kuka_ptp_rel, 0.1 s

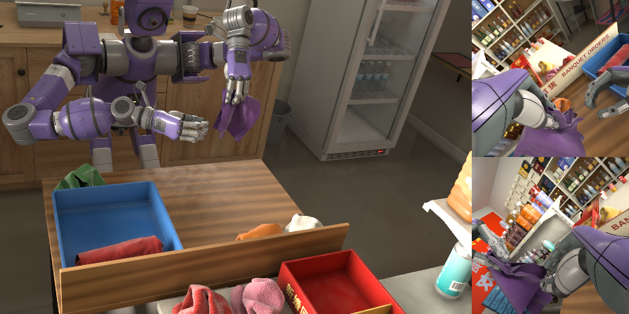R joints 95 41 -63 123 26 -28 132, 508 82 278, -2 100 -7, 100 2 5, 18, tips 15 31 124, 21 63 125, 4 65 125, -13 65 122. L joints 154 49 -83 105 91 -89 47, 512 154 353, 0 0 -100, -98 18 0, 0, tips 14 -37 126, 22 -51 126, 3 -52 127, -13 -48 122. Torso joints 338. Base. Camera 1634 -404 927, -75 41 -52, 39 91 16

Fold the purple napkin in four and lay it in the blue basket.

R: PTP_REL {A1 -0.14, A2 -1.16, A3 0.04, A4 -0.36, A5 -0.51, A6 -0.69, A7 -0.05}
R: GRIP(18.6)
R: SET_thumb({thumb_x -0.6, thumb_y -5.2, thumb_z 1.7})
R: SET_index({index_x 0.0, index_y 3.3, index_z 1.1})
